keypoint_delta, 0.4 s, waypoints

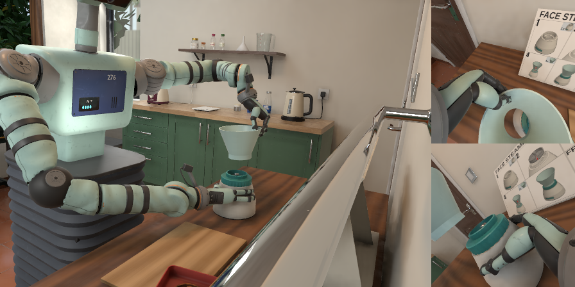R 74 345 933, 40 12 91, 91 1 -40, 81, tips 14 -13 102, 19 94 101, 5 99 98. L 141 190 1026, -17 78 -61, -89 -39 -25, 0, tips 12 -35 103, 17 -42 104, 4 -44 105. Base. Camera 417, 1 22 98, 100 -6 0

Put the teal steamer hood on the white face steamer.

R501501501496500499497499501t494535503i499478505m500489503 L506505430481500510482500505t506467478i498521488m500514492 B500500500
